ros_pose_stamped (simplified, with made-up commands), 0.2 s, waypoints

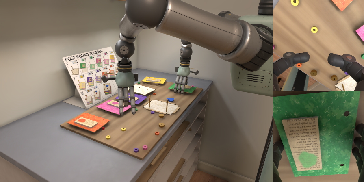R 439 -309 891, 0 0 -100, -2 100 0, 122, tips 0 -71 145, 23 69 147, 0 69 146, -23 69 147. L 499 277 994, 0 1 -100, 63 -77 -1, 28, tips 0 24 129, 23 -102 129, 0 -22 131, -23 -103 129. Base. Camera 49 948 1373, 47 -80 -37, -86 -51 1
right_pose: {position: {x: 0.4392, y: -0.3092, z: 0.8913}, orientation: {x: 0.008, y: -1.000, z: -0.002, w: 0.000}}
right_gripper: {position: 0.1221}
right_thumb: {thumb_x: 0.0000, thumb_y: -0.0707, thumb_z: 0.1451}
right_index: {index_x: 0.0230, index_y: 0.0690, index_z: 0.1469}
right_middle: {middle_x: 0.0000, middle_y: 0.0690, middle_z: 0.1463}
right_ring: {ring_x: -0.0230, ring_y: 0.0687, ring_z: 0.1466}
left_pose: {position: {x: 0.4993, y: 0.2774, z: 0.9936}, orientation: {x: -0.942, y: -0.336, z: -0.003, w: 0.006}}
left_gripper: {position: 0.0277}
left_thumb: {thumb_x: 0.0000, thumb_y: 0.0238, thumb_z: 0.1291}
left_index: {index_x: 0.0230, index_y: -0.1024, index_z: 0.1292}
left_middle: {middle_x: 0.0000, middle_y: -0.0216, middle_z: 0.1306}
left_ring: {ring_x: -0.0230, ring_y: -0.1025, ring_z: 0.1290}
base: {forward: 0.0000, left: 0.0000, turn_left: 0.000}

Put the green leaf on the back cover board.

right_pose: {position: {x: 0.4394, y: -0.3090, z: 0.8914}, orientation: {x: 0.008, y: -1.000, z: 0.000, w: 0.001}}
right_gripper: {position: 0.1147}
right_thumb: {thumb_x: 0.0000, thumb_y: -0.0667, thumb_z: 0.1451}
right_index: {index_x: 0.0230, index_y: 0.0660, index_z: 0.1469}
right_middle: {middle_x: 0.0000, middle_y: 0.0640, middle_z: 0.1463}
right_ring: {ring_x: -0.0230, ring_y: 0.0648, ring_z: 0.1466}
left_pose: {position: {x: 0.4993, y: 0.2774, z: 0.9935}, orientation: {x: -0.942, y: -0.336, z: -0.003, w: 0.006}}
left_gripper: {position: 0.0276}
left_thumb: {thumb_x: 0.0000, thumb_y: 0.0233, thumb_z: 0.1290}
left_index: {index_x: 0.0230, index_y: -0.1023, index_z: 0.1293}
left_middle: {middle_x: 0.0000, middle_y: -0.0223, middle_z: 0.1310}
left_ring: {ring_x: -0.0230, ring_y: -0.1023, ring_z: 0.1293}
base: {forward: -0.0001, left: 0.0000, turn_left: 0.000}
